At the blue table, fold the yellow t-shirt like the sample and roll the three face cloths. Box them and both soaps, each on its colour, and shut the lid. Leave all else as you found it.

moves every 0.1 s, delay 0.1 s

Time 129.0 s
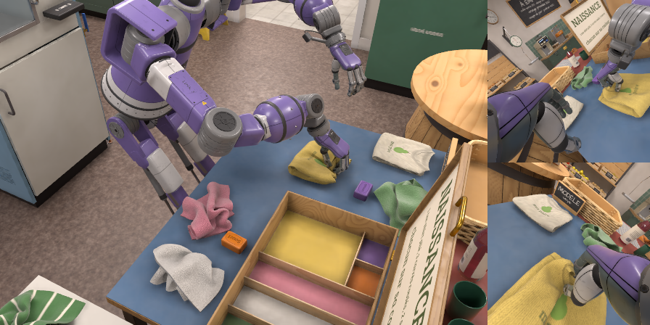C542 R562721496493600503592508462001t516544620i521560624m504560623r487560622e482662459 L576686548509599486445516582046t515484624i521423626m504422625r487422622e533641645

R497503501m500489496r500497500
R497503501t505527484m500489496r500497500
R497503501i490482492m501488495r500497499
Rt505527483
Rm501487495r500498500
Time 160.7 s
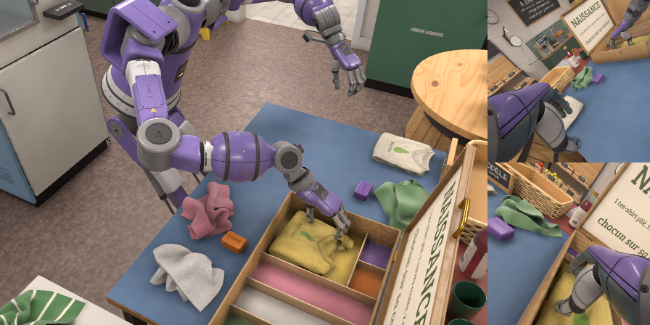C542 R548710432505600498589495455048t516523624i521582626m505588625r488590622e449653437 L576685548509599486445516582046t515484624i521423626m504422625r487422622e533641645

R495473502501497502500t499495500i500500499m500498500r500497500
R490474505501496502500t499491501i500501499m499496500r500496500
R486472507501495502500t499483501i500507500m499503500r500501500
R484474509501495502500t499491500i500501500m500498500r500497500
R485478507501496502500t500490500i500505500m500504500r500503500
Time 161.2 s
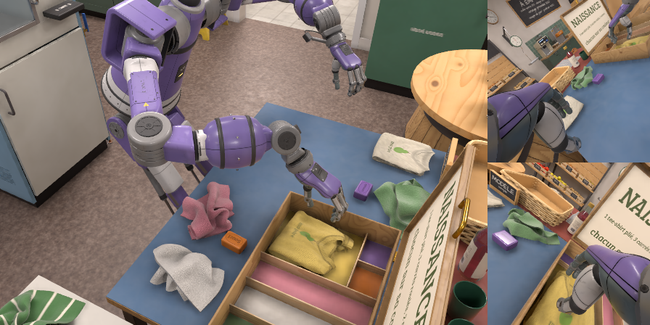C542 R544696435502600499592498461056t515513624i521584626m504585625r488585622e444647434 L576685548509599486445516582046t515484624i521423626m504422625r487422622e533641645

R488484506501497502500t500491500i500507500m500506500r500506500
R493490503
hold
hold
hold
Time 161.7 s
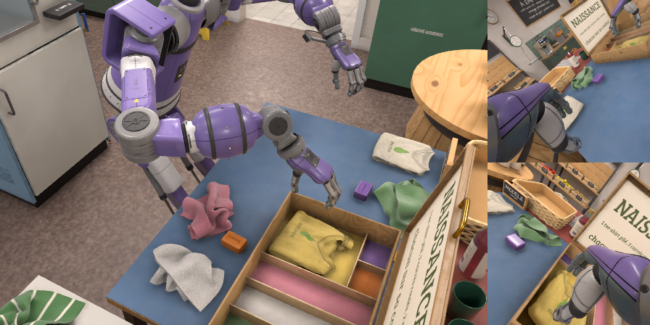C542 R539690437500600500593500464072t515503624i521590626m504590625r488591622e442645433 L576685548509599486445516582046t515484624i521423626m504422625r487422622e533641645

R500500501 L500499500
R501493501e500500502 L500493500499500499500e498501500
R501483500500500499500e501500505 L500484500e496500500
R501474499e501498507 L500475500e495496498
R500470499e502496509 L501470500500500500500e495493496
